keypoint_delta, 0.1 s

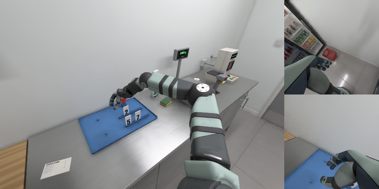R -160 426 536, -42 85 -32, -59 1 81, 27, tips 12 20 105, 20 59 105, 5 59 105, -9 34 55. L -433 116 -336, -30 93 21, -29 -30 91, 81, tips 13 10 103, 18 -89 104, 3 -89 105, -11 -90 102. Base. Head -47 33. Camera 1575, 0 54 84, 100 0 0

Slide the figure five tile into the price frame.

R522533527512507503506507510t501500499i500500500m500500500r500500500 L500500500 B500500500
